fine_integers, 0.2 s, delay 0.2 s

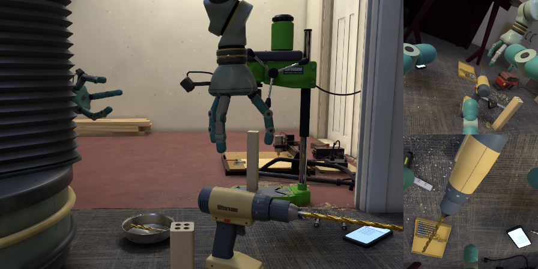R 412 -491 329, 1 -4 -100, 95 32 0, 119, tips 0 -68 147, 58 34 147, -58 34 147. L 415 -24 405, 44 -89 14, -53 -13 84, 76, tips 0 46 146, 40 -23 146, -40 -23 146. Camera -153 -961 458, 70 70 -16, 70 -71 -1
41238,-49150,32856,18103,25258,-451,11896,0,-6754,14663,5840,3370,14659,-5849,3366,14697,41509,-2354,40530,14784,-774,8344,7644,0,4594,14633,3995,-2298,14634,-4028,-2348,14630

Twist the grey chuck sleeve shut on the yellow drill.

41209,-49123,33174,18129,25287,-447,11882,0,-6760,14660,5783,3412,14668,-5846,3352,14705,41512,-2366,40541,14778,-770,8339,7637,0,4555,14632,3967,-2327,14580,-4028,-2368,14703
